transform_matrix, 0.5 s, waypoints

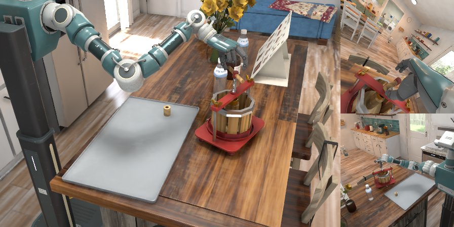R 183 -796 305, -6 -33 -94, -19 -92 34, 67, tips 24 7 124, 24 89 125, 6 89 125, -10 40 66, -21 39 59. Base. Camera -1013 -1025 904, 77 32 -56, 37 -93 -2
matrix: 0.979 -0.195 -0.061 0.183 -0.204 -0.921 -0.332 -0.796 0.008 0.338 -0.941 0.305; gripper: 0.067; thumb: 0.024 0.007 0.124; index: 0.024 0.089 0.125; middle: 0.006 0.089 0.125; ring: -0.010 0.040 0.066; little: -0.021 0.039 0.059
base: 0.000 0.000 0.000

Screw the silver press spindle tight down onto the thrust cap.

matrix: 0.979 -0.195 -0.049 0.178 -0.201 -0.921 -0.333 -0.762 0.020 0.336 -0.942 0.388; gripper: 0.071; thumb: 0.016 0.004 0.125; middle: 0.006 0.090 0.125
base: 0.000 0.000 -0.001
